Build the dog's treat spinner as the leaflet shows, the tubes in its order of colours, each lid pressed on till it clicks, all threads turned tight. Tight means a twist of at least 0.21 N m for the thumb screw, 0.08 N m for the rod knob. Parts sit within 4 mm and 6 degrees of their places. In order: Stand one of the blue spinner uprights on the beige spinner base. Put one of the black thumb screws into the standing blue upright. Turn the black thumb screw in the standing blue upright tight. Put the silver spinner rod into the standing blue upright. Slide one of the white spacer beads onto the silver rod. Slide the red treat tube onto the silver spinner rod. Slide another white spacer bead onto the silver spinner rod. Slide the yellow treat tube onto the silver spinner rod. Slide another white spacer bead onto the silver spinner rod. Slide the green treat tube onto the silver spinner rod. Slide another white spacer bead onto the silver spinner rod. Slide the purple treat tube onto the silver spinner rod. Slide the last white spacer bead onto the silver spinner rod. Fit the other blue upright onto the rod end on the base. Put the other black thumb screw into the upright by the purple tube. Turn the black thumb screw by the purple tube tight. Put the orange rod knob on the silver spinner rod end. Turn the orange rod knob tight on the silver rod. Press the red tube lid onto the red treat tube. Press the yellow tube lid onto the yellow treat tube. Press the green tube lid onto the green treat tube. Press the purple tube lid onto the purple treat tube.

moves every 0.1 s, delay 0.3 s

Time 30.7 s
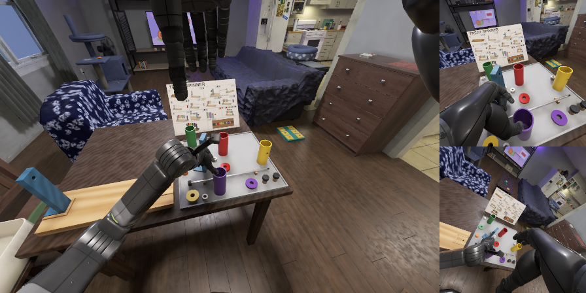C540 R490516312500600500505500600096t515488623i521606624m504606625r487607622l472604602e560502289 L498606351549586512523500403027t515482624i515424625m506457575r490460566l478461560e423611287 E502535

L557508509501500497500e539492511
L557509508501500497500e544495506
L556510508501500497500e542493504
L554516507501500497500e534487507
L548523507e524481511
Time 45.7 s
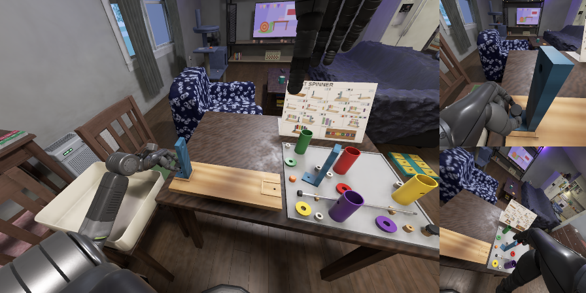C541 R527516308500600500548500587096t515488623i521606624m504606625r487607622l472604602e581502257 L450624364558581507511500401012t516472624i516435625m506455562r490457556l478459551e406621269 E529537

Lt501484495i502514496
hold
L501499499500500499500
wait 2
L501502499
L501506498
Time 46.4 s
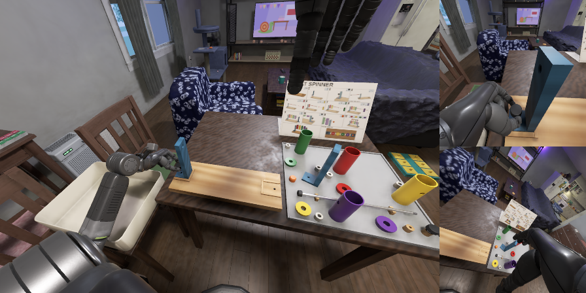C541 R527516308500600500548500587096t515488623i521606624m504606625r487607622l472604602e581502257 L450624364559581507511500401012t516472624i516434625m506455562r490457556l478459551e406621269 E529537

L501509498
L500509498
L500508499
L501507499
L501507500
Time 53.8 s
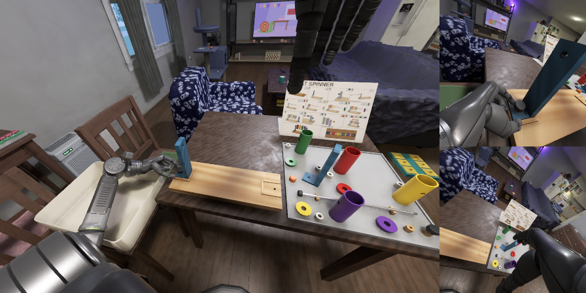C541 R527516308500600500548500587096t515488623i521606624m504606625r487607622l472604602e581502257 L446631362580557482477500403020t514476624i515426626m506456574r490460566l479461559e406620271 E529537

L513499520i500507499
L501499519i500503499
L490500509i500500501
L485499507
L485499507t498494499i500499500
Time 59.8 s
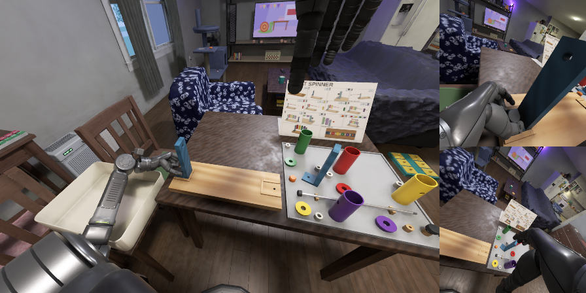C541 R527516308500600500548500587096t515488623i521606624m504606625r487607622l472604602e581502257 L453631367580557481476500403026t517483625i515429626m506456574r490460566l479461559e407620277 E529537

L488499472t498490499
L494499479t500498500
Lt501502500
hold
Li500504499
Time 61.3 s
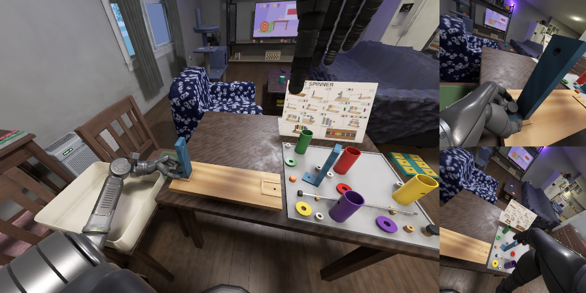C541 R528516308500600500548500587096t515488623i521606624m504606625r487607622l472604602e581502257 L452631362580557481477500403021t515478624i515428625m506456574r490460566l479461559e407621272 E529537

L485499507t497494499i499497500
L485498492t496491499
L486498474t497489499e496504475
L497499476
L510498490t501500500
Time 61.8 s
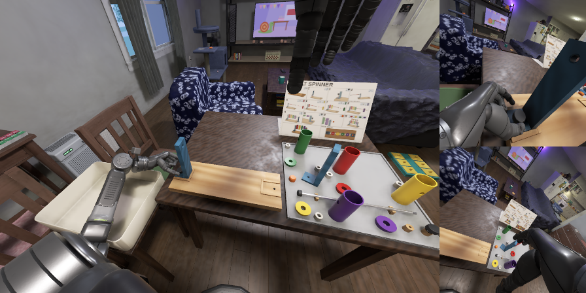C541 R527516308500600500549500587096t515488623i521606624m504606625r487607622l472604602e581502257 L449632369580557481476500403029t517486625i515429625m506456574r490460566l479461559e407619279 E529537

L518498498t501502500
L521499497i501503500
L518500507t500502500
L512500520i501506500
L500499519i500502500
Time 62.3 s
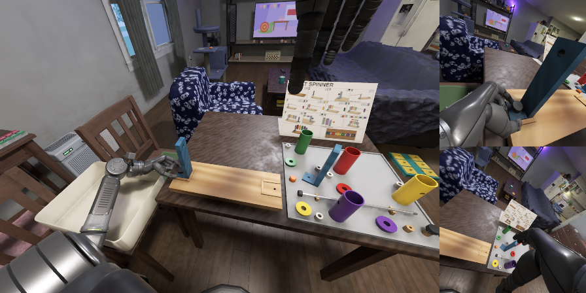C541 R528516308500600500548500587096t515488623i521606624m504606625r487607622l472604602e581502257 L449631362580557482477501403022t515477624i514424625m506456574r490460566l479461559e407621272 E529537

L491500509
L486499507i500499500
L485498507t498494499
L485498491t498491499
L487498474t498489499
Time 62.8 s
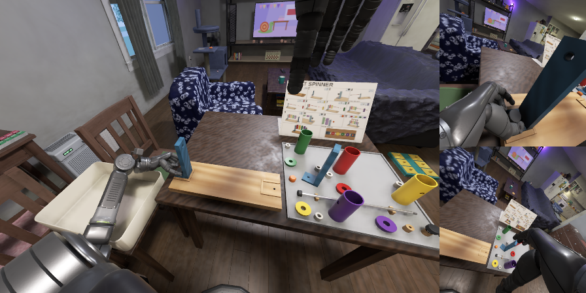C541 R527516308500600500549500587096t515488623i521606624m504606625r487607622l472604602e581502257 L452632367580557481476500403026t517484625i515428625m506456574r490460566l479461559e408621277 E529537

L498499476
L510498490t500500501
L518499497t501502500
L520499497i500503500
L518500508i500506500
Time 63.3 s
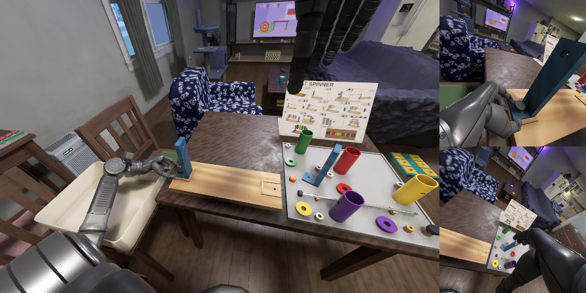C541 R527516308500600500548500587096t515488623i521606624m504606625r487607622l472604602e581502257 L446631362580557482477500403020t514476624i515426625m506456574r490460566l479461559e406621271 E529537

L512500520t500501500
L501499519
L490499509i501500500
L486499507i500499500
L485498507t498494500
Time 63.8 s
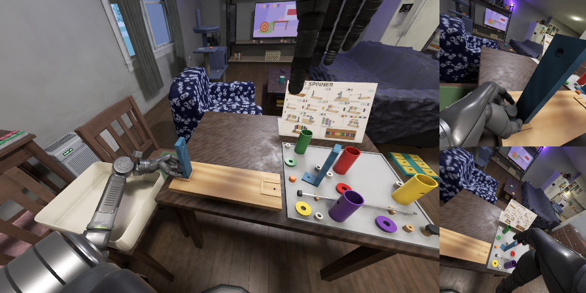C541 R528516308500600500549500587096t515488623i521606624m504606625r487607622l472604602e581502257 L453632365580557481477500403021t515478624i515428626m506456574r490460566l479461559e408621275 E529537

L485498492t497491499
L486498474t497489499
L498499476t499494499
L511498490t501500500
L518499498t501502500
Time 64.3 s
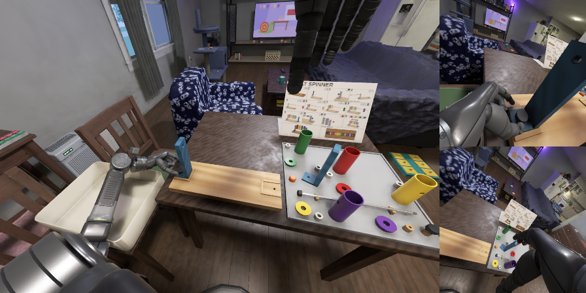C541 R527516308500600500549500587096t515488623i521606624m504606625r487607622l472604602e581502257 L448631368580557481477500403024t515481625i515428626m506456574r490460566l479461559e407620277 E529537

L520500497i501503500
L518500507i501505499
L513499520t500501500i501506499
L500499519
L490500510i500500501
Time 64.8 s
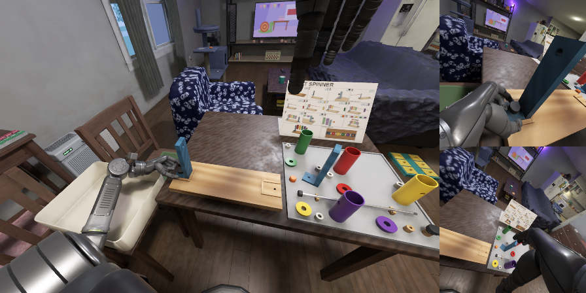C541 R528516308500600500548500587096t515488623i521606624m504606625r487607622l472604602e581502257 L451632362580557481477500403023t515478624i514423626m506456574r490460566l479461559e407621271 E529537

L485499507
L485498507t498494499i500499500
L485498491t497491499
L486498474t497489499
L491499473t499495500
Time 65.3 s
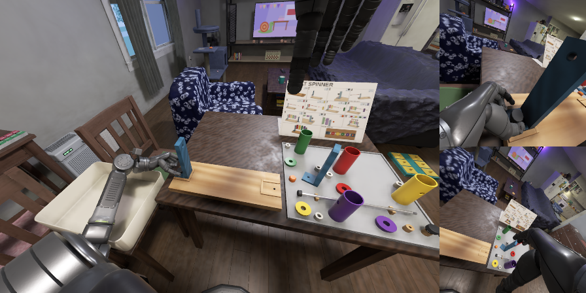C541 R527516308500600500549500587096t515488623i521606624m504606625r487607622l472604602e581502257 L451632368580557481476500403028t517485625i515428626m506456574r490460566l479461559e407620278 E529537

Lt501500500
Lt501502500
Li500503500
Li500504500
L505499500i500504500
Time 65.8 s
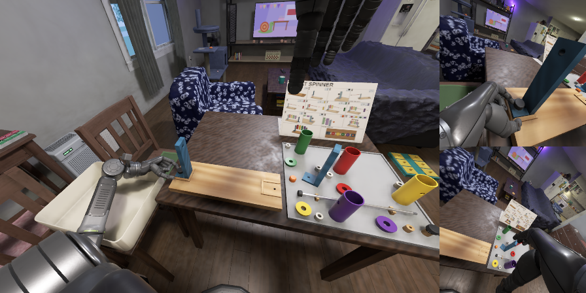C541 R527516308500600500548500587096t515488623i521606624m504606625r487607622l472604602e581502257 L445631361580557482477501403021t514476624i515425625m506456574r490460566l479461559e405620271 E529537

L512498502i500505500
L517498501
L520499497i501504500
L520500501
L518500514i502507499
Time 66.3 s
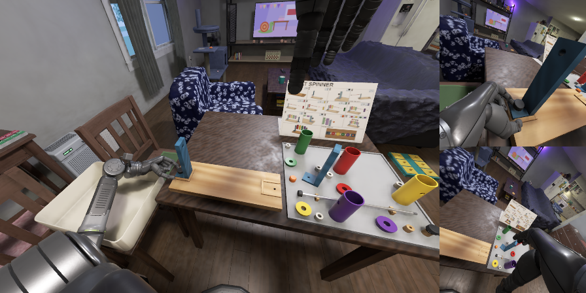C541 R528516308500600500548500587096t515488623i521606624m504606625r487607622l472604602e581502257 L447631362580557482477500403022t515478624i514426625m506456574r490460566l479461559e406621271 E529537

L508499520i501507499
L495499514i500500499
L487500507t500499500i500498500
L485499509i499497501
L484498501t496493500
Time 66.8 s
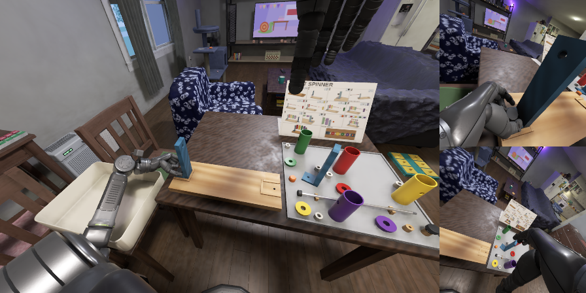C541 R528516308500600500549500587096t515488623i521606624m504606625r487607622l472604602e581502257 L454631366580557481476500403021t515480624i515431625m506456574r490460566l479461559e408621276 E529537

L484498481t496490499i500499500
L491498473t497489499
L504498483t500498500
L515498495t501501500
L520499496t501503500
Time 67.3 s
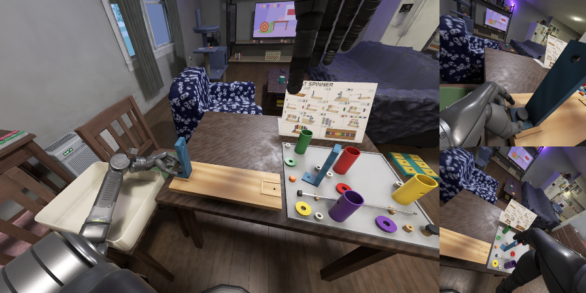C541 R527516308500600500549500587096t515488623i521606624m504606625r487607622l472604602e581502257 L447632366580557481477500403022t515479625i515428626m506456574r490460566l479461559e406620276 E529537

L520500501i501504500
L516500515
L506499521i500505500
L494499514i499501500
L487499507
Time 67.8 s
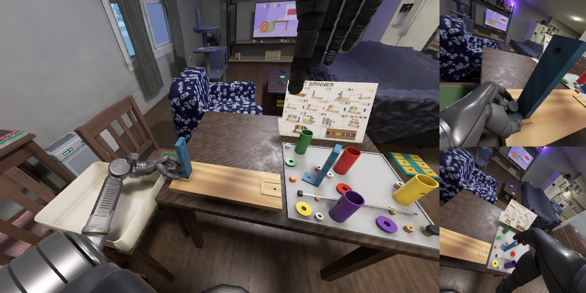C541 R528516308500600500548500587096t515488623i521606624m504606625r487607622l472604602e581502257 L452632362580557481477500403023t515478624i515425626m506456574r490460566l479461559e407621271 E529537

L485499509t499495500i500499500
L485498501t497493499
L484498481t497489499
L491498473t498489499
L505499483t500498500
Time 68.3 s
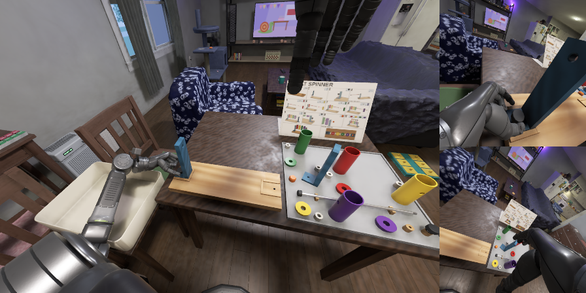C541 R527516308500600500549500587096t515488623i521606624m504606625r487607622l472604602e581502257 L450632368580557481476500403029t517486625i515428626m506456574r490460566l479461559e407620278 E529537

L516498495t501502500
L520499496
L519500501i501504500
L516500515t500501500i501506499
L507499521i501506499
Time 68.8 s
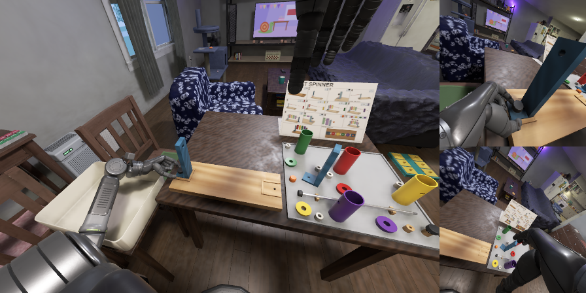C541 R528516308500600500548500587096t515488623i521606624m504606625r487607622l472604602e581502257 L448631362580557482478501403021t515477624i514424626m506456574r490460566l479461559e406621272 E529537

L495499514i500501500
L487499507
L485499509i499499500
L485498501t496493499
L484498481t496490499
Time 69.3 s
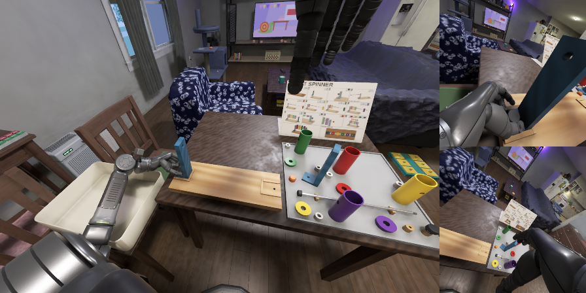C541 R527516308500600500549500587096t515488623i521606624m504606625r487607622l472604602e581502257 L453632367580557481476500403025t517483625i516429625m506456574r490460566l479461559e408621277 E529537

L488498472500496500500t497489499
L497499480500488500500t500498500
L505499494500482500500t501501500e513513471
L508500499500480500500
L508500501500479500500t501502500
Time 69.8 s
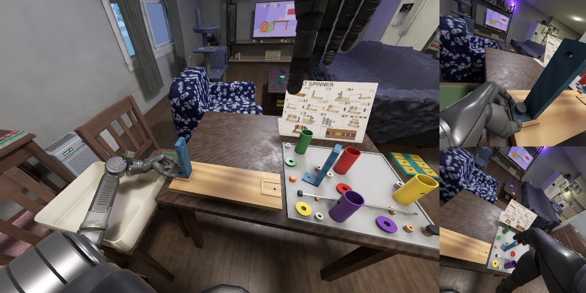C541 R527516308500600500548500587096t515488623i521606624m504606625r487607622l472604602e581502257 L446632363580557482478500402020t514477624i515428625m506456574r490460566l479461559e405620271 E529537

L508500501500479500500
L509499501500479500500
L509499501500479500500
L507499501500483500500
hold
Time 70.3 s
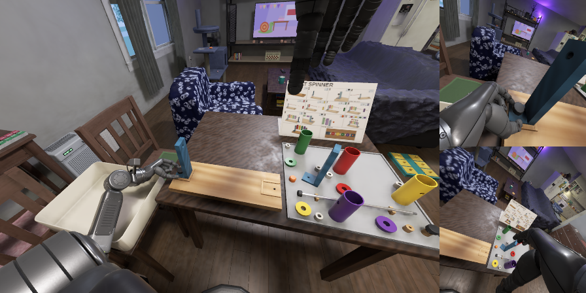C541 R527516308500600500548500587096t515488623i521606624m504606625r487607622l472604602e581502257 L448632363581557510512500401021t515478624i515428625m506456574r490460566l479461559e412626259 E529537

hold
hold
hold
hold
hold
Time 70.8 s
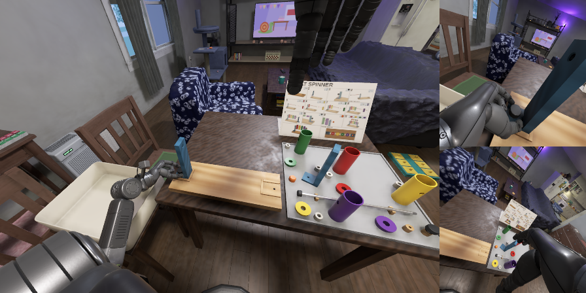C541 R527516308500600500549500587096t515488623i521606624m504606625r487607622l472604602e580502257 L450632364577557527533500406022t515479624i515428625m506456574r490460566l479461559e421630253 E529537

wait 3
L501499500
L501499501t500498500i500502500
Lt500492500i500507500
Lt500497500i500504500
Lt501489498i502511498m500500498r500499499l500500499
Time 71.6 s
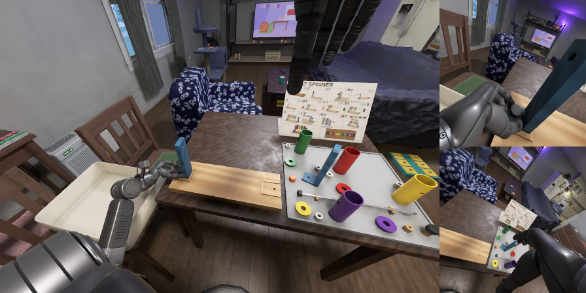C541 R527516308500600500549500587096t515488623i521606624m504606625r487607622l472604602e581502257 L451632364577557527533500406022t515479624i515428625m506456574r490460566l479461559e421630253 E529537

Lt502476492i503522492m500500497r500500497l500500497
Lt504463484i506534484m500500497
L500499500500501500500t504461482i506535482m500500497r500500497l501500497
L499499501500507500500t505460481i507536481m500500497r500500497l501499498
L499499503500515500500m500500497r500500497l501499498
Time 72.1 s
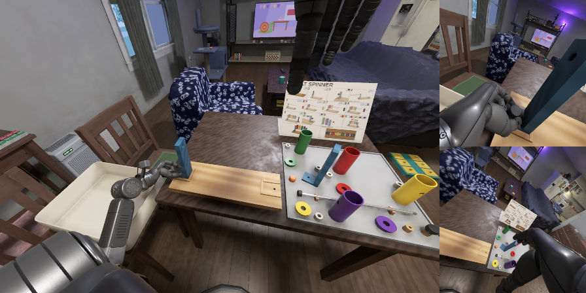C541 R527516308500600500549500587096t515488623i521606624m504606625r487607622l472604602e581502257 L451632364578557527533500406012t515473624i515435624m506456572r490460564l479460558e421630254 E529537

L499499504500519500500m500500497r500500497l500500498
L499499504500520500500m500500497r500500497l500500498
L500499503500521500500
L500499503501521500500t503459480i506535482m500500497r499499498l500499498
L500498503501521500500
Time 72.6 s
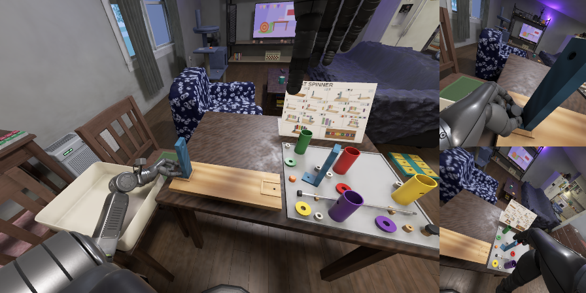C541 R527516308500600500548500587096t515488623i521606624m504606625r487607622l472604602e581502257 L451632365581557512515500401011t517473624i516437624m506456567r491460560l479460554e414627258 E529537

L500498503500520500500
L500498503500514501500m500499498r500499499l500499499
hold
hold
Li506534483r500499499
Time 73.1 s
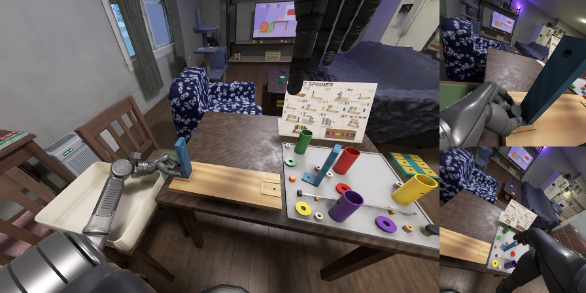C541 R527516308500600500548500587096t515488623i521606624m504606625r487607622l472604602e581502257 L451632365581557484481500402011t517473624i516437624m506456564r490459558l479459552e406621271 E529537

hold
L500498501500505500500
L500498502500512500500
L500498502500514500500
L500498502500509500500t501460481i506533483r500499499
hold
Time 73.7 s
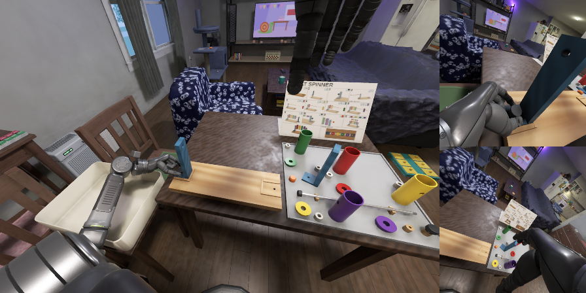C541 R527516308500600500549500587096t515488623i521606624m504606625r487607622l472604602e581502257 L451632365579557480475500403012t518473624i516437624m506455563r490458556l478458551e406620274 E529537

L499498500
hold
L500498500500502500500
L500498501500509500500
L500498502500515500500
L500498502500513500500t500459481i506533484
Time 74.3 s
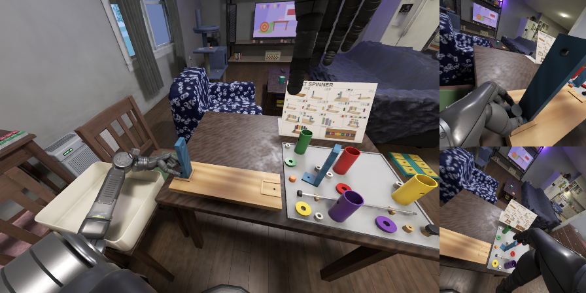C541 R527516308500600500548500587096t515488623i521606624m504606625r487607622l472604602e581502257 L451632365577557472466501406012t518473624i516437624m506455563r490457556l478458551e405618280 E529537

hold
hold
hold
L500498501500508501500t499460481i506531485
L501498502500515501500
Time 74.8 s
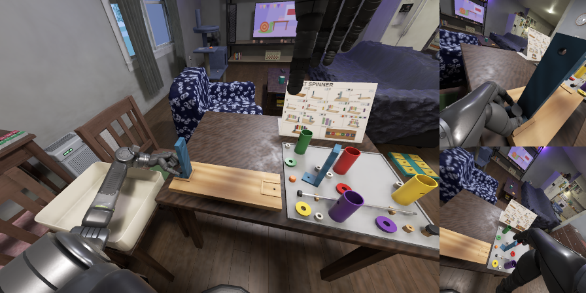C541 R527516308500600500548500587096t515488623i521606624m504606625r487607622l472604602e581502257 L451632365573557462453501412012t518473624i516437624m506455562r490457556l478458551e405615286 E529537

L501498502499514500500
L500498501
L499498500500502500500
L499498500
hold
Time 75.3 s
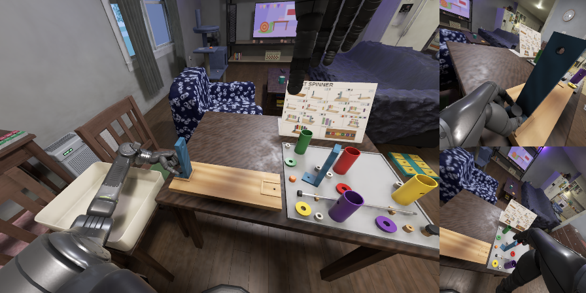C541 R527516308500600500549500587096t515488623i521606624m504606625r487607622l472604602e581502257 L451632365567557452441500419012t518474624i515437624m506455562r490457556l478458551e406612292 E529537

L500498501500505500500t498460481
L501498502500513500500
L501498502500515501500
hold
hold
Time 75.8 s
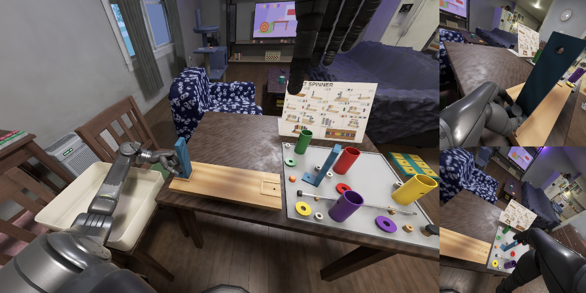C541 R527516308500600500549500587096t515488623i521606624m504606625r487607622l472604602e581502257 L451632365565557450439501421012t518474624i515437624m506455562r490457556l478458551e406612294 E529537

L499498500500502500500
hold
hold
Lt498469488i504525490
Lt498489497i501509497
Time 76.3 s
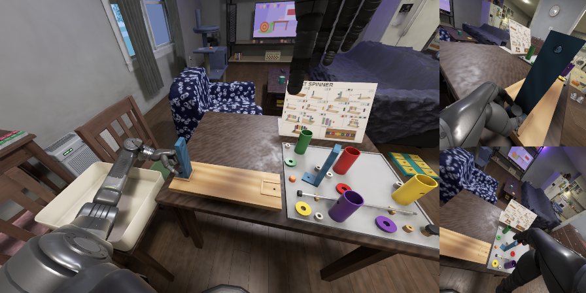C541 R527516308500600500548500587096t515488623i521606624m504606625r487607622l472604602e581502257 L451632366559557443431500428012t518473624i515437624m506455562r490457556l478458551e408609300 E529537

Lt499501500i497500500
Lt499502500i492499499
Lt500502500i498499500
Lt500502500i499499500
Lt500506499i500495500m500501502r500501501l500501501
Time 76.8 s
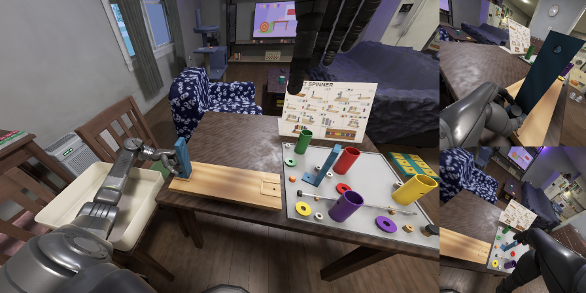C541 R527516308500600500548500587096t515488623i521606624m504606625r487607622l472604602e581502257 L451632365559557443430500428015t518475625i517436625m506455562r490457556l478458551e408609300 E529537

Lt499504500i500492501m500501506r500501502l500500503
Lt498502500r500501505l500501504
Lt498499500i500497500m500500506r500501504l501503504
Li499501500m500500506r500501507l501502505
Lt499499500
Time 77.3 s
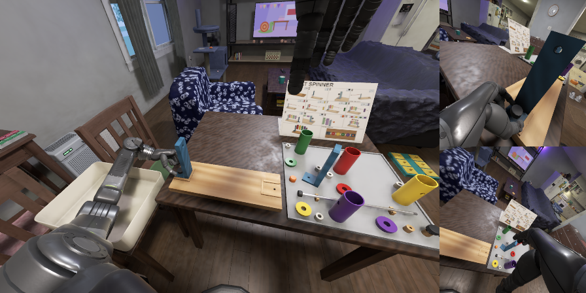C541 R528516308500600500548500587096t515488623i521606624m504606625r487607622l472604602e581502257 L451632366559557443430500429023t517480624i515428625m506456566r490458557l478458553e408608300 E529537

Li500501500m500500503r500500504
Ll500500501
Ll500500501
hold
E492500
E468500
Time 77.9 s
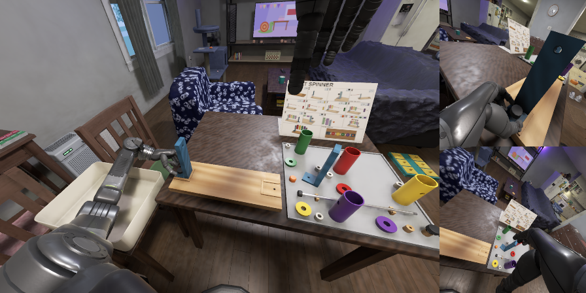C541 R528516308500600500548500587096t515488623i521606624m504606625r487607622l472604602e581502257 L451632366558557443430500429022t515479624i515428625m506456574r490459565l479461559e408608300 E529537

E439500
E417500
E416500
E437500
hold
hold
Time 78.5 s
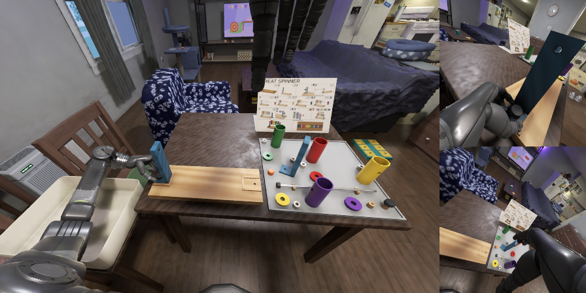C542 R512516312500600500531500595096t515488623i521606624m504606625r487607622l472604602e574502272 L426632353568557455445500417022t515479624i515428625m506456574r490459566l479461559e397608281 E518537

hold
hold
hold
hold
L491490503t500499500
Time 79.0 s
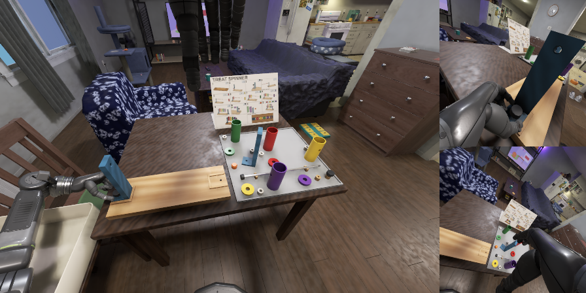C542 R494516313500600500509500600096t515488623i521606624m504606625r487607622l472604602e563501287 L401632334577557471464500407022t515479624i515428625m506456574r490459566l479461559e388608258 E505537

L481480507t500495500i500504500
L478463508500498501500
L483450506499497501500t500495500i500504500
L490440502499496502500t500496500i500504500
L496438500499496502500t500496499i500504499
L501438499499496503500t501483495i502516495m500500498r500500498l500500498
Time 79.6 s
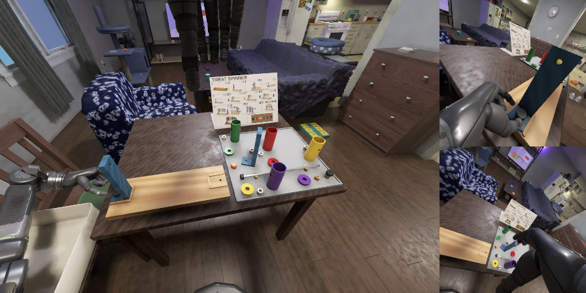C542 R494516313500600500509500600096t515488623i521606624m504606625r487607622l472604602e563501287 L395625337577557471465500406017t515475624i515431625m506456574r490459566l479461559e385604261 E505537

L505439500499496502500t500499500i500501500m500500501r500500501l501500500
L516443501498495502500t501491498i501508498m500500499r500500499l500500499
L528450503498494502500t499508503i498492503m500500501r500500501l500500501
L543465505498494503500i499495502
L553480506499495503500t499508502
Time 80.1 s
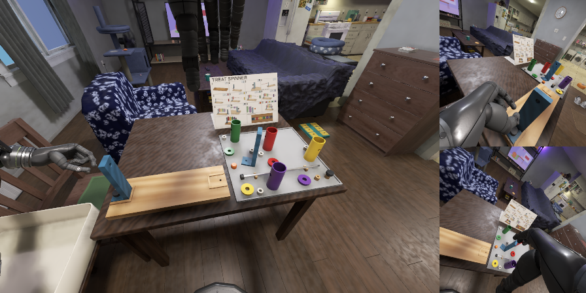C542 R494516313500600500509500600096t515488623i521606624m504606625r487607622l472604602e564502287 L393596338576560476472497404000t516463622i517442623m507456573r490459565l479461558e379595262 E505537

L559492507499496502500
L560498508499496501500
L560501508499495501500
L561501508499495502500
L560500508499495502500
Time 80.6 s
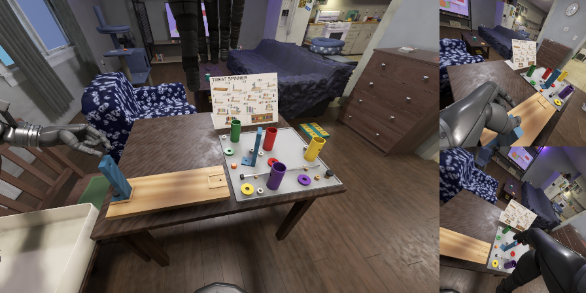C542 R494516313500600500509500600096t515488623i521606624m504606625r487607622l472604602e563501287 L413581341575563481480493402010t515471625i515436626m507456574r490459566l479461559e380594263 E505537

L561500508499496502500
L561501508499496502500
L560501507499495502500
L560500507499495502500
L560500507499495502500
